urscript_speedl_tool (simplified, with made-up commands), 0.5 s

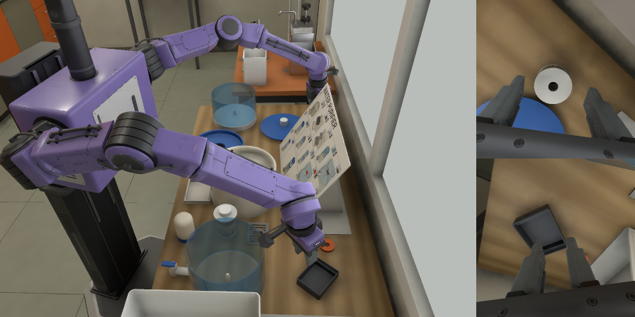R 128 747 535, 16 98 10, -54 0 84, 30. L 282 778 1226, 14 99 7, 44 0 -90, 78. Base. Camera 850, -3 63 77, 100 5 0

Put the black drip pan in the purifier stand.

right: speedl(in_tool([0.013, 0.002, 0.065, -0.07, -0.09, -0.33]), a=5)
right: rq_move(174)
left: speedl(in_tool([0.000, 0.000, 0.000, 0.00, 0.00, 0.00]), a=5)
left: rq_move(43)
set_base([0.000, 0.000, 0.000])
